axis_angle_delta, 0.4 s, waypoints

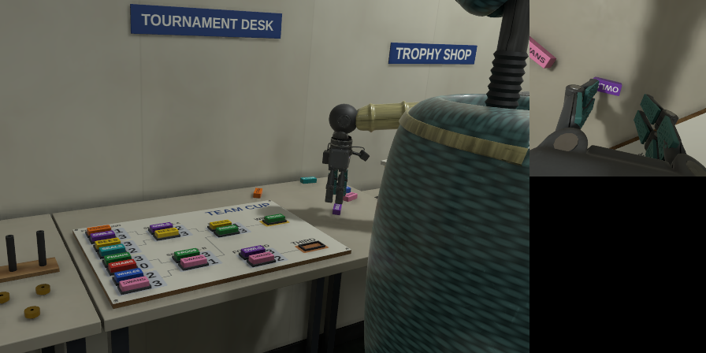R 671 -415 53, 1 0 -100, -55 83 0, 70. Base. Camera -266 729 545, 71 -64 -29, -66 -75 5

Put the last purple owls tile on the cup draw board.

position: 0.8 -2.3 -1.2; rotation: -0.10 -0.05 0.99 3.0
base: 0.0 0.0 0.0
